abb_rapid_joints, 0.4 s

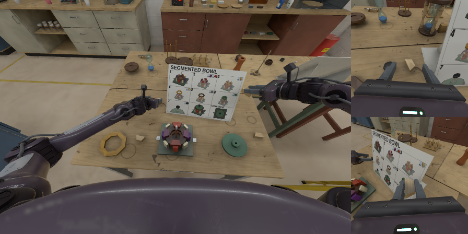R joints 65 93 -72 107 -29 17 -104, 555 -359 245, 67 49 -57, 59 -80 1, 26. L joints 41 45 -64 96 -12 -36 -109, 642 131 83, 78 -23 -58, -28 -96 0, 71. Torso joints 744. Base. Head 0 56. Camera 126 -1 643, 56 0 -83, 0 -100 0
T_ROB_R: MoveAbsJ [64.7,92.9,-72.5,107.0,-28.9,17.2,-104.3], vmax, fine, tool0;
T_ROB_R: g_MoveTo 25.7;
T_ROB_L: MoveAbsJ [40.8,45.1,-64.3,95.9,-11.6,-36.2,-108.6], vmax, fine, tool0;
T_ROB_L: g_MoveTo 70.7;
Set_torso [744.3];
Set_base [0.0,0.0,0.0];
Set_head [0.0,56.0];

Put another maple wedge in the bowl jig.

T_ROB_R: MoveAbsJ [66.0,93.3,-68.4,121.7,-31.9,9.2,-96.7], vmax, fine, tool0;
T_ROB_R: g_MoveTo 0.0;
T_ROB_L: MoveAbsJ [43.3,38.7,-65.8,86.3,-10.3,-32.8,-111.2], vmax, fine, tool0;
Set_base [0.0,0.1,0.0];
Set_head [-0.1,56.0];
